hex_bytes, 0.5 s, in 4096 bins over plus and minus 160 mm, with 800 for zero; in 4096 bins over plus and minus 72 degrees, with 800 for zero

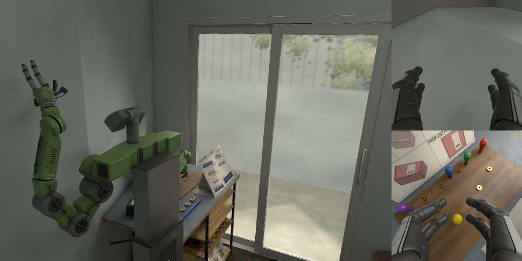R -115 992 2156, -20 83 52, 94 0 35, 36, tips 18 -26 147, 18 26 147, -18 26 146, -18 -26 147. L -640 148 1282, -40 -68 61, 17 60 78, 126, tips 18 74 147, 18 -74 147, -18 -74 147, -18 74 147. Base. Camera 1099, 0 28 96, 100 -2 0

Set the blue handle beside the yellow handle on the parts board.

BFF74CB227A07388A0B64800800800800800800800800800800800800800809808800800800000800800800800800800800800800800800800800800800
